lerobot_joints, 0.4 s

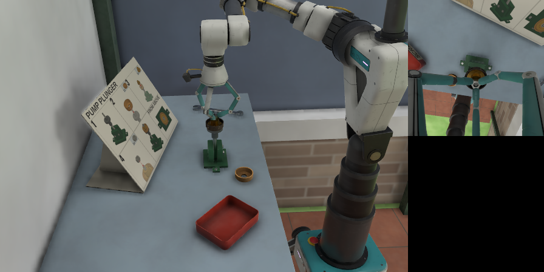R joints 114 41 -101 127 103 -83 -162, 476 -93 965, 0 0 -100, -41 -91 0, 13, tips 0 -13 167, 11 6 167, -11 7 167. Torso joints 303. Camera 613 975 1625, -8 -83 -55, -99 11 -3
{"j1.pos": 113.6, "j2.pos": 41.0, "j3.pos": -100.8, "j4.pos": 127.1, "j5.pos": 102.8, "j6.pos": -83.0, "j7.pos": -161.7, "grip.pos": 7, "thumb_x.pos": 0.0, "thumb_y.pos": -13.2, "thumb_z.pos": 166.7, "index_x.pos": 10.6, "index_y.pos": 6.4, "index_z.pos": 167.3, "middle_x.pos": -11.3, "middle_y.pos": 6.6, "middle_z.pos": 167.0, "t1.pos": 303.3}

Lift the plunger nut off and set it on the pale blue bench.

{"j1.pos": 114.3, "j2.pos": 41.1, "j3.pos": -100.1, "j4.pos": 126.8, "j5.pos": 103.9, "j6.pos": -83.7, "j7.pos": -161.9, "grip.pos": 0, "thumb_x.pos": 0.0, "thumb_y.pos": -10.8, "thumb_z.pos": 165.4, "index_x.pos": 5.5, "index_y.pos": 3.4, "index_z.pos": 164.3, "middle_x.pos": -6.8, "middle_y.pos": 3.6, "middle_z.pos": 164.5, "t1.pos": 303.3}
